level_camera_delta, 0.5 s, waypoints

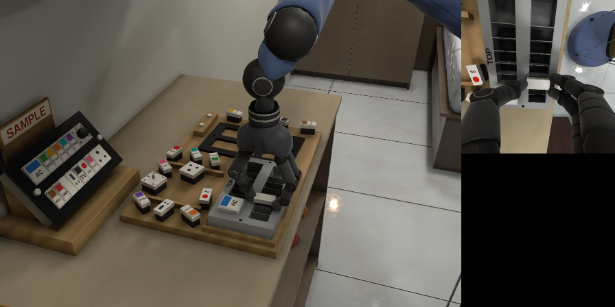R 66 610 796, 4 100 0, 94 -3 -33, 38, tips 0 -31 176, 15 30 178, -15 29 178. Base. Camera 697, -1 54 84, 100 1 0

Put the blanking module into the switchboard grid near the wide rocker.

R503486499500500500507t500497501i500503500m500503500 B500500500
